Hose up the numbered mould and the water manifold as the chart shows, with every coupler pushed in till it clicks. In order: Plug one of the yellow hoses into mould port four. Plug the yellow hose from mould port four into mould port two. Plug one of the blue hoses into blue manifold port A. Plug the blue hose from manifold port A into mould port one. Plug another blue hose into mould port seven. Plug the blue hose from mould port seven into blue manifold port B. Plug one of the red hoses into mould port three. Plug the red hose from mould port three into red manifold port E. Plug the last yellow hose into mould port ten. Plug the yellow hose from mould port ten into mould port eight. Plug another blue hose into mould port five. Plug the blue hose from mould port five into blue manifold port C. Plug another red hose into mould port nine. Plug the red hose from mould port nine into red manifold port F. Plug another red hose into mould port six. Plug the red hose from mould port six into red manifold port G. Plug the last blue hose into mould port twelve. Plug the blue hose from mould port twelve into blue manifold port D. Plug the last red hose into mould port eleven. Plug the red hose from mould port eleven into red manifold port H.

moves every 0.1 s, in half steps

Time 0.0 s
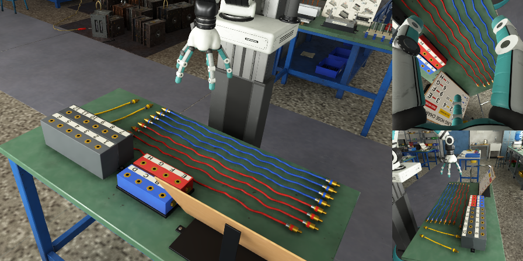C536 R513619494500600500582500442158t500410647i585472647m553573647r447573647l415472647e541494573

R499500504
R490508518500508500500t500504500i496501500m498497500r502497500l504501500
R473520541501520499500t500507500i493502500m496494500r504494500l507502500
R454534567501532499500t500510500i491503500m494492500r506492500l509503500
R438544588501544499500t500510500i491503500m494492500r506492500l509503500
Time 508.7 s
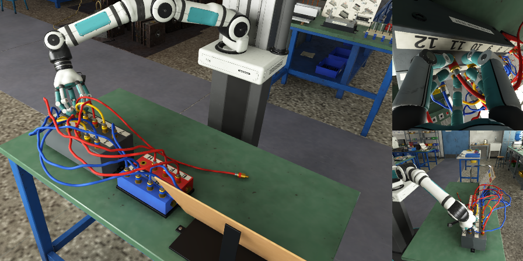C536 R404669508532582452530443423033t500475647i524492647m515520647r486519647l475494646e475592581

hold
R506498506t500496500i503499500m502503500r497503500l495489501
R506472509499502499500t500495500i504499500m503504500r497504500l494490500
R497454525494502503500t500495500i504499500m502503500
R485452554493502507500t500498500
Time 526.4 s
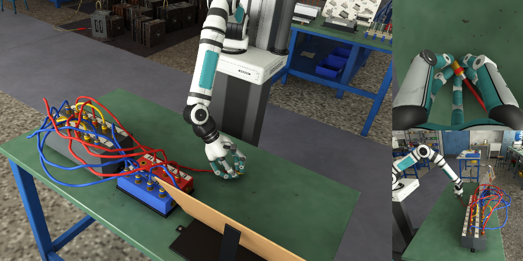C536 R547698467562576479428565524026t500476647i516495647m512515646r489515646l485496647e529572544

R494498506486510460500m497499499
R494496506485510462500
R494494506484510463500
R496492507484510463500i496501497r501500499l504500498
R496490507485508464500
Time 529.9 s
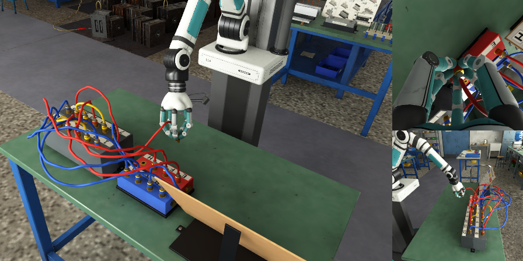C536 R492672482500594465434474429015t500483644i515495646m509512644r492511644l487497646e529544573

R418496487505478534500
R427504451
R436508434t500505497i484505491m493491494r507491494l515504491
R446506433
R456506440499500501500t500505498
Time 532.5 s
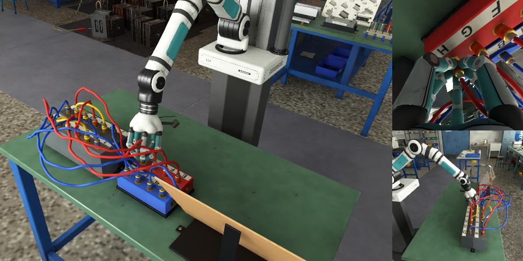C536 R468682463491593465446466423013t500485643i514496646m509511644r492510644l487498646e516562557

R500514503r520473472l537510467
R500516503
R500518503
R500522503
R500524503
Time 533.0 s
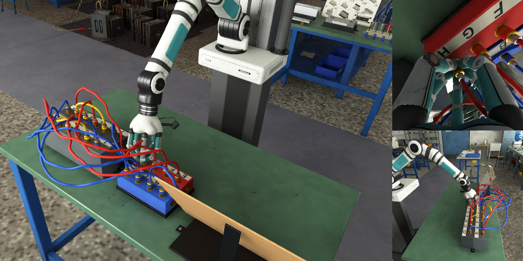C536 R468684463491593464446465423012t500486642i514496646m510511644r492510644l487498645e516563556

R500522503
hold
hold
R500512503
R500506503
R500502503
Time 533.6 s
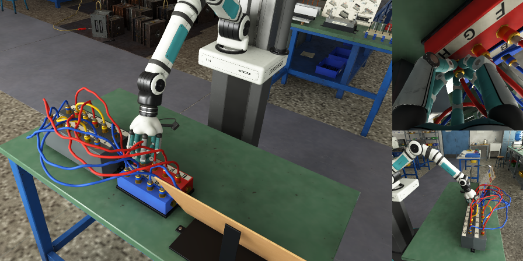C536 R468685463491593465446466423012t500486642i514496646m510511644r492510643l487498645e516564556

R500500503
R500496503
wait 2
Rt500518488i466511471m480475476r518476476l534508472
Rt500508496i481506486m489487489r510487490l519503487
R500496503t500496502i501500497m500502499r499503500l498497498
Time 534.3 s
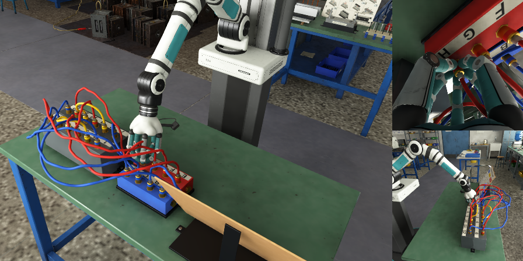C536 R468685463491593465446466423013t500485643i514496646m510511644r492510644l487498645e516563556

Rt500491504i508497501m504508502r494509503l491495501
R500496503t500491503i509497501m504509502r494510503l490494501
Rt500493503i508497502m504508503r495508503l490495502
Rt500495502i503499501m503506502r498503501l496498501
Rt500496502
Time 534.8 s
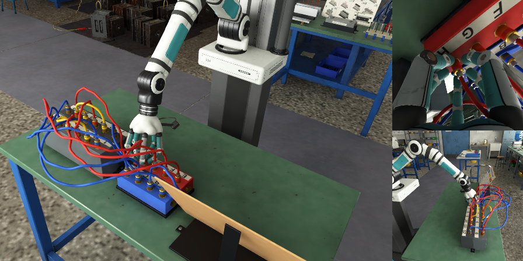C536 R468684462491593464446465423032t500478646i523492647m515520647r486520647l476492646e516563557

Rt500495502r500499500l501501500
hold
Rm499501500
R501488504t500491502i503499500m501504500r498503500l497499500
R501462507t500486502i506498500m504507500r496506500l494498500
R511444520t500487500i509497500m507510500r494508500l491497500
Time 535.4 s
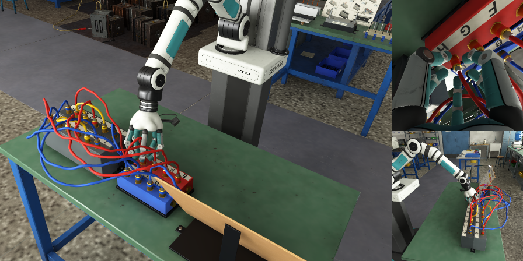C536 R468679463491593465446466423045t500467648i526491647m518525647r483523647l474491646e517561558

R529446544t500492499i511497500m509512499r493509500l489496500
R547462571t500494499i512496500m510513498r493510500l488496500
R561476591t500495499i510497500m509511498r494508500l490497500
R572486603m502503500
R578492611501500499500m499498501r498503500
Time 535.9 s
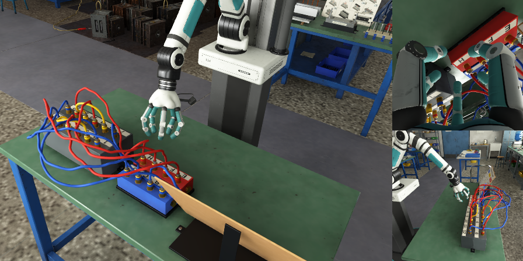C536 R484671485491593464446465424072t500458646i540487647m528539646r475534647l460487646e527544573

R575480606504500499500t500499500m497496501
R565454593510500496500
R551428573516500496500m499498500
R535408550520500495500
R522406534520500495500
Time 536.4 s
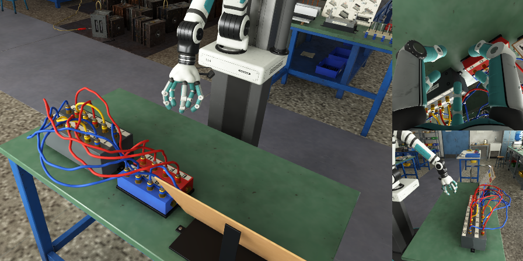C536 R498654505493596475445475420070t500457647i541487647m525535646r475535647l459487646e540532594

R517418526517500495500
R511444517513500496500
R503472509
hold
hold
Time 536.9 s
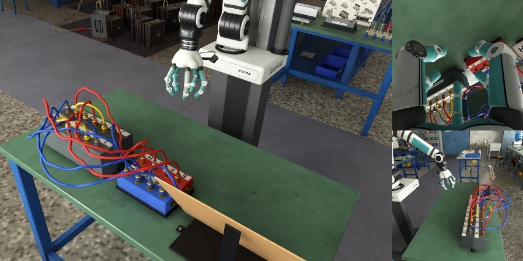C536 R500644508495598482445482419070t500457647i541487647m525535646r475535647l459487646e543530600

hold
hold
hold
hold
hold
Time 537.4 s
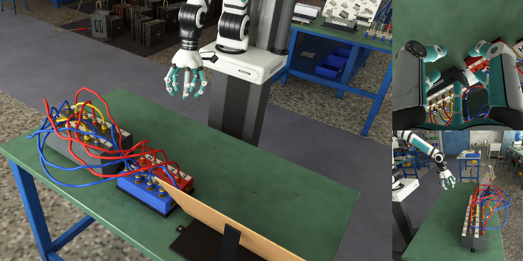C536 R500644508495598482445482419070t500457647i541487647m525535646r475535647l459487646e543530600

hold
hold
hold
hold
hold
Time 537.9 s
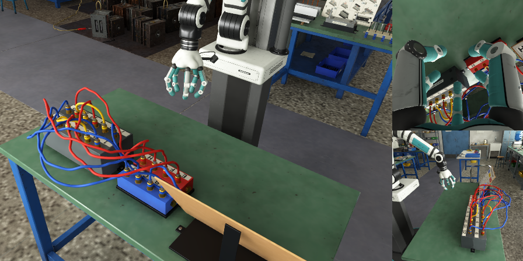C536 R500644508495598482445482419070t500457647i541487647m525535646r475535647l459487646e543530600

done
